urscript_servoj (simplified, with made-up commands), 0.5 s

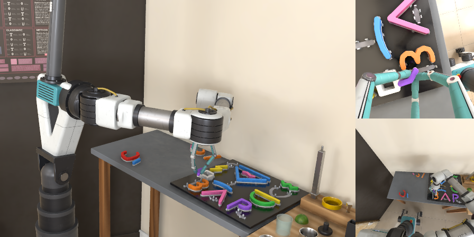R joints 97 71 -93 107 -89 94 82, 443 -334 66, -13 -4 -99, -69 72 6, 6, tips 0 -15 199, 3 5 197, -6 5 197. Torso joints 267. Base. Camera -766 -1399 833, 67 66 -32, 71 -70 5
servoj([1.6851, 1.2355, -1.6284, 1.8658, -1.5480, 1.6464, 1.4338])
rq_move(246)
set_thumb([0.000, -0.015, 0.199])
set_index([0.003, 0.005, 0.197])
set_middle([-0.006, 0.005, 0.197])
set_torso([0.267])
set_base([0.000, 0.000, 0.0000])

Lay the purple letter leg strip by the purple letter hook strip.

servoj([1.6663, 1.5331, -1.5871, 1.8067, -1.6680, 1.6826, 0.6762])
rq_move(244)
set_thumb([0.000, 0.004, 0.192])
set_index([-0.012, -0.009, 0.189])
set_middle([0.010, -0.008, 0.190])
